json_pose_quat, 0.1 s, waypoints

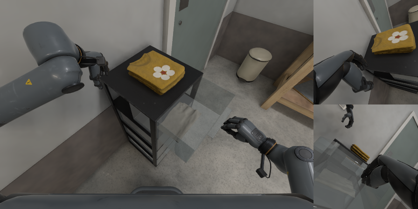R 391 -295 846, 54 39 -74, 59 45 67, 0, tips 16 42 123, 24 53 125, 6 51 124, -13 52 121. L 488 195 1042, 0 -1 -100, -100 0 0, 47, tips 17 -15 124, 26 -78 124, 6 -79 125, -15 -78 121. Base. Head 0 55. Camera 122 0 1404, 57 0 -82, 0 -100 0
{"right": {"position": [0.391, -0.295, 0.846], "rotation": [0.165, 0.416, 0.836, 0.317], "gripper": 0.000, "thumb": [0.016, 0.042, 0.123], "index": [0.024, 0.053, 0.125], "middle": [0.006, 0.051, 0.124], "ring": [-0.013, 0.052, 0.121]}, "left": {"position": [0.488, 0.195, 1.042], "rotation": [0.006, 0.708, -0.706, 0.004], "gripper": 0.047, "thumb": [0.017, -0.015, 0.124], "index": [0.026, -0.078, 0.124], "middle": [0.006, -0.079, 0.125], "ring": [-0.015, -0.078, 0.121]}, "base": [0.000, 0.000, 0.000], "head": [0.001, 0.959]}

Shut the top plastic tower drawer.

{"right": {"position": [0.397, -0.288, 0.846], "rotation": [0.162, 0.417, 0.837, 0.314], "thumb": [0.017, 0.045, 0.122], "index": [0.024, 0.050, 0.124], "ring": [-0.014, 0.052, 0.121]}, "left": {"position": [0.488, 0.195, 1.041], "gripper": 0.046, "middle": [0.006, -0.079, 0.124]}, "head": [0.003, 0.959]}
